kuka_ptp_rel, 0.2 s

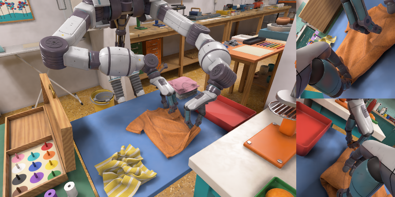R joints 91 46 -97 117 22 -72 93, 681 -107 45, 12 4 -99, 99 -9 11, 45, tips 21 25 153, 30 90 155, 6 90 155. L joints 92 10 -78 47 109 -62 -93, 869 -105 40, 24 -13 -96, 37 93 -4, 0, tips 22 -53 151, 31 -67 153, 6 -66 153. Torso joints 486. Base. Camera 1302 -621 585, -73 46 -51, 55 83 -5

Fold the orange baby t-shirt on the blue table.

R: PTP_REL {A1 0.09, A2 -0.09, A3 -0.67, A4 -0.25, A5 -0.38, A6 0.37, A7 0.52}
R: GRIP(45.2)
L: PTP_REL {A1 0.02, A2 0.02, A3 -0.02, A4 0.08, A5 -0.03, A6 0.02, A7 0.06}
